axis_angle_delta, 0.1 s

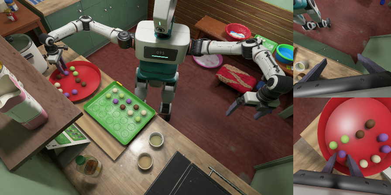R 204 -666 87, 0 0 -100, 99 12 0, 44. L 499 441 271, 0 0 -100, 0 100 0, 128. Base. Camera 918 -14 989, -53 -4 -85, -12 99 4

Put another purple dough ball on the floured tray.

right position: -0.1 0.1 -2.7; rotation: 0.62 0.75 -0.21 0.1; gripper: 3.3
left position: 0.0 0.0 0.0
base: 0.0 0.0 0.0
